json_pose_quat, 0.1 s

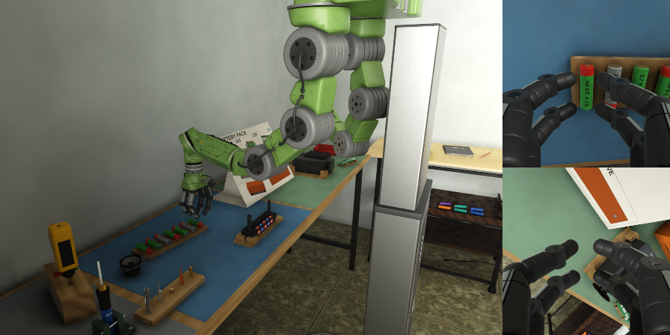R 358 -434 216, 26 -22 -94, 72 -61 34, 14, tips 18 -15 147, 18 15 146, -18 15 147, -18 -15 146. L 528 108 68, 0 0 -100, 15 99 0, 20, tips 18 18 146, 18 -18 146, -18 -18 147, -18 18 147. Base. Camera -221 1023 599, 48 -82 -30, -87 -50 -2
{"right": {"position": [0.358, -0.434, 0.216], "rotation": [0.156, 0.893, 0.415, 0.073], "gripper": 0.014, "thumb": [0.018, -0.015, 0.147], "index": [0.018, 0.015, 0.146], "middle": [-0.018, 0.015, 0.147], "ring": [-0.018, -0.015, 0.146]}, "left": {"position": [0.528, 0.108, 0.068], "rotation": [0.001, 0.077, 0.997, -0.001], "gripper": 0.020, "thumb": [0.018, 0.018, 0.146], "index": [0.018, -0.018, 0.146], "middle": [-0.018, -0.018, 0.147], "ring": [-0.018, 0.018, 0.147]}, "base": [0.000, 0.000, 0.000]}

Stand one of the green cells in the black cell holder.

{"right": {"gripper": 0.015, "thumb": [0.018, -0.015, 0.146], "index": [0.018, 0.016, 0.147], "middle": [-0.018, 0.015, 0.146]}, "left": {"position": [0.530, 0.108, 0.051], "rotation": [0.002, 0.073, 0.997, 0.004], "index": [0.018, -0.018, 0.147]}}
